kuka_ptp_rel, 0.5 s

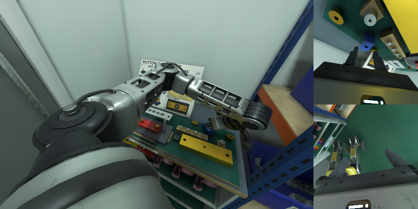R joints 150 89 -106 143 -52 114 -118, 200 -300 1053, 0 0 -100, 0 -100 0, 110. L joints 91 34 -101 102 60 -105 -46, 487 231 893, 27 55 -79, -91 40 -4, 44. Torso joints 361. Base. Head 58 35. Camera 86 74 1251, 43 69 -58, 85 -53 0

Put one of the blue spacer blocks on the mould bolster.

R: PTP_REL {A1 -0.01, A2 0.08, A3 -0.01, A4 0.00, A5 -0.05, A6 0.04, A7 -0.06}
L: PTP_REL {A1 -2.28, A2 2.83, A3 8.83, A4 -9.67, A5 12.80, A6 1.84, A7 24.15}
L: GRIP(75.8)
